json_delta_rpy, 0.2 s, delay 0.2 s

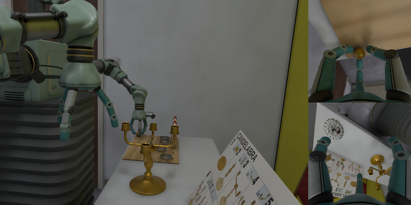R 329 -328 309, 0 0 -100, 0 100 0, 142, tips 0 -82 147, 71 41 147, -71 41 147. L 339 499 34, 0 0 -100, 29 -96 0, 38, tips 0 27 147, 23 -13 147, -23 -13 146. Base. Camera 551 -845 464, -9 98 -17, 99 10 4

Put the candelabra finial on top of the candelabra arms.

{"left": {"grip": 0.19, "thumb": {"thumb_x": 0.0, "thumb_y": -3.0, "thumb_z": 0.0}, "index": {"index_x": -2.1, "index_y": 1.6, "index_z": 0.0}, "middle": {"middle_x": 2.1, "middle_y": 1.0, "middle_z": 0.0}}}
